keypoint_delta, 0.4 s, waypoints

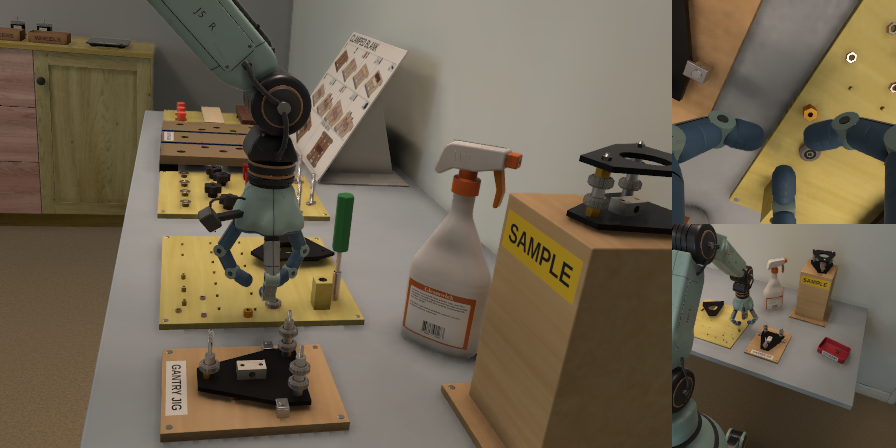R -58 389 787, 0 100 0, -24 0 97, 32, tips 0 -24 132, 20 12 132, -21 12 133. Base. Camera 440, 3 34 94, 99 -10 0

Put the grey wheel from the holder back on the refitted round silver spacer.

R513512548501500501500500501t500500500i500500500m500500500 B500500500
